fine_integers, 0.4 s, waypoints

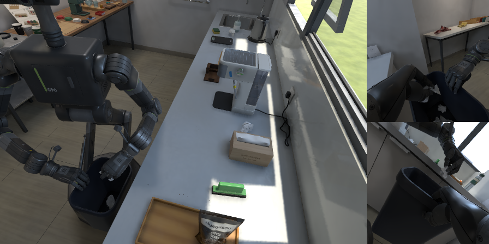R 266 59 682, 5 42 -91, 11 90 42, 1, tips 16 38 124, 22 54 125, 6 53 125, -12 54 119, -27 61 108. L 284 181 804, -2 -51 -86, -90 39 -20, 0, tips 13 -39 125, 24 -46 124, 7 -51 125, -10 -43 56, -22 -42 51. Base. Camera 764 475 1583, -73 3 -68, -2 100 7
26599,5859,68155,1857,30350,6752,56,1616,3789,12395,2245,5408,12481,564,5282,12461,-1227,5392,11926,-2708,6139,10845,28393,18059,80435,14630,-23568,6201,0,1275,-3945,12497,2425,-4630,12440,661,-5138,12532,-994,-4260,5593,-2188,-4207,5099,0,0,0

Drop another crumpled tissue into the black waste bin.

26549,5921,68361,1848,30294,6944,0,1832,6983,10799,2039,4103,11909,515,4274,11863,-1173,5007,11743,-2694,6134,10843,28856,17264,79932,14706,-23538,6274,0,2008,-7921,10343,1687,-2993,11555,416,-3384,11458,-1004,-4281,5568,-2129,-4131,5123,-11,-11,-1
